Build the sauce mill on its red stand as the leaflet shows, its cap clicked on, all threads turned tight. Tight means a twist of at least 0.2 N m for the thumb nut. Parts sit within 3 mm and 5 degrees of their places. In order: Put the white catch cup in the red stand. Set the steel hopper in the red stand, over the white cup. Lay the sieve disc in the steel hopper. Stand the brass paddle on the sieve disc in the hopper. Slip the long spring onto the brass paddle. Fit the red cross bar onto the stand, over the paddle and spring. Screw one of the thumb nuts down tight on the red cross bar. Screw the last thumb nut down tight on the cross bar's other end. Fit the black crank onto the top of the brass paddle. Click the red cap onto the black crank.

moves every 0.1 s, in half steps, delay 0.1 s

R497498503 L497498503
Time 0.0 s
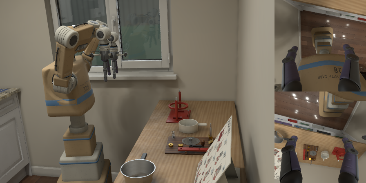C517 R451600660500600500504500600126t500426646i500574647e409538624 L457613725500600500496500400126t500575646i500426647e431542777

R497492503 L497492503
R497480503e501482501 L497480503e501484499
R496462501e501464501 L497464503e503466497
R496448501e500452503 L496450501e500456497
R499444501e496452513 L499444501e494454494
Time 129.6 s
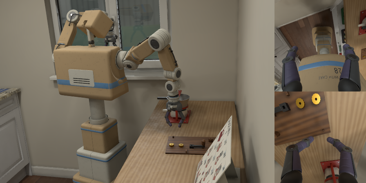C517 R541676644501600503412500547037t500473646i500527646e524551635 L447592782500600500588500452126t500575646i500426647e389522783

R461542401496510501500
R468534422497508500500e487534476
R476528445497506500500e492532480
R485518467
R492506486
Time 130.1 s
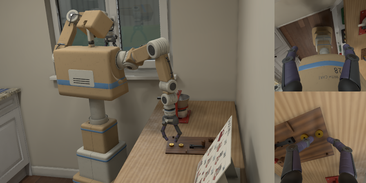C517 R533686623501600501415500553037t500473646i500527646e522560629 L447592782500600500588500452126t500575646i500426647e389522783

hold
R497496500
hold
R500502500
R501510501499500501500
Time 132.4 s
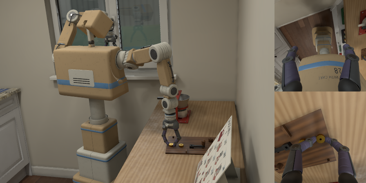C517 R534692623500600500416500554021t500482646i500519647e524566628 L447592782500600500588500452126t500575646i500426647e389522783

Rt500521490i500469484
R497486500t500521490i500468484
R499468504
R504454521500496500500
R515450552500490500500
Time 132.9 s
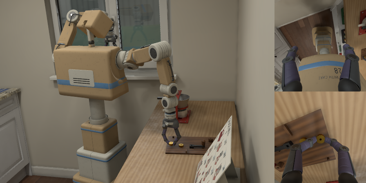C517 R534689623500600500416500554017t500483645i500518646e523563628 L447592782500600500588500452126t500575646i500426647e389522783

R525448582500486500500
R531446602500484500500
R535444612501482499500e514466531
R535444618501480499500e517472534
R533444619501478499500e521480533
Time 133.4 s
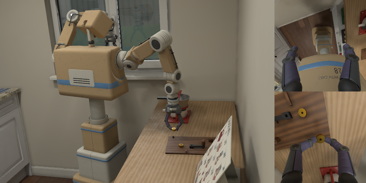C517 R541676644500600499410500543017t500483645i500518646e526551636 L447592783500600500588500452126t500575646i500426647e389522783

R531444619501478501500
R528442616501480501500
R526444617501480499500
R525444619501480499500
R525442622503480500500
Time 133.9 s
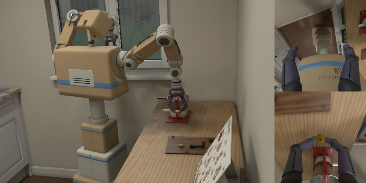C517 R548663672499600499404500527017t500483645i500518646e533547646 L447592783500600500588500452126t500575646i500426647e389522783

R525442622503478500500
R525446622501478499500e546510569
R524456623501480499500e542500588
R521468632503478500500e535490609
R518480634503476500500e522482625
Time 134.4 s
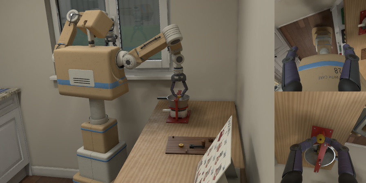C517 R556649703500600499400500508017t500483645i500518646e544548663 L447592782500600500588500452126t500575646i500426647e389522783

R514486636503476500500
R511488639504476499500
R507490637504474499500e497506622
R505490627504476499500e498524606
R504490615504478499500e494530593
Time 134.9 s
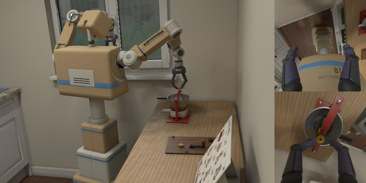C517 R561646742500600498401499486017t500483645i500518646e547545697 L447592783500600500588500452126t500575646i500426647e389522783

R504498589504484499500e491530576
R501510558503490497500e493526555
R500512534501494499500
R499504513501496499500
hold
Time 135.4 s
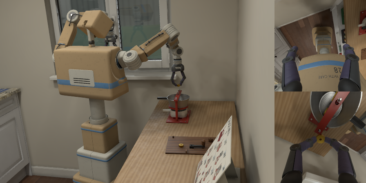C517 R562647761500600499403500474017t500483645i500518646e545552714 L447592783500600500588500452126t500575646i500426647e389522782

R499496499
hold
R499498493
R504502482
R506508477
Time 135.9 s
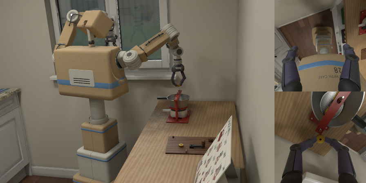C517 R562648762500600499404500473017t500483645i500518646e545552714 L447592783500600500588500452126t500575646i500426647e389522783

R503516483
R500520492
R497520497
R496514499500516500500
R497504500500546500500
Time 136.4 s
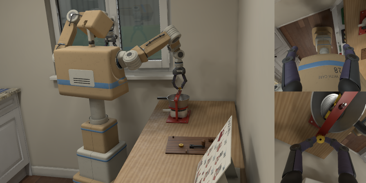C517 R564652759500600499404500473017t500483645i500518646e547554712 L447592782500600500588500452126t500575646i500426647e389522783

R497498500501574501500
R497498500501594501500
R497496500500606500500
R499496499500612500500
R497498500500612500500
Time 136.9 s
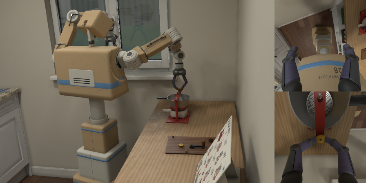C517 R564654758499600500408499539017t500483645i500517646e549558711 L447592782500600500588500452126t500575646i500426647e389522783

R496498499500612500500
R496498499501610501500
R496498499501612501500
R496496499500608500500
R496498499500606500500e501504501
